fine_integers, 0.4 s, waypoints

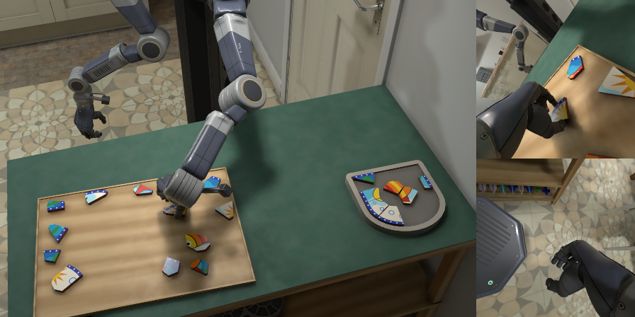R 171 -294 544, -56 0 -83, 83 0 -56, 32, tips 15 23 124, 21 70 125, 4 70 125, -12 70 122, -28 73 109. L 529 303 843, 12 -16 -98, 80 61 0, 18, tips 15 -24 124, 15 -69 125, 7 -44 71, -10 -40 63, -21 -39 57. Base. Camera 1218 882 1984, -59 -34 -74, -48 87 -2
17120,-29435,54434,-18844,-18785,5827,3154,1496,2328,12424,2095,6992,12547,407,6972,12538,-1244,7007,12177,-2762,7263,10936,52871,30311,84298,13117,26496,-1325,1793,1493,-2355,12419,1533,-6929,12478,668,-4367,7076,-969,-3982,6291,-2082,-3922,5699,0,0,0

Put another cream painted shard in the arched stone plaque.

17083,-29377,54484,-18866,-18803,5798,3147,1502,2297,12439,2092,6998,12545,407,6965,12540,-1246,7000,12180,-2754,7248,10935,52813,30180,84501,13105,26535,-1328,312,1585,-3562,12221,1633,-5929,12278,670,-4372,6565,-962,-3985,5804,-2075,-3999,5324,-8,7,-4
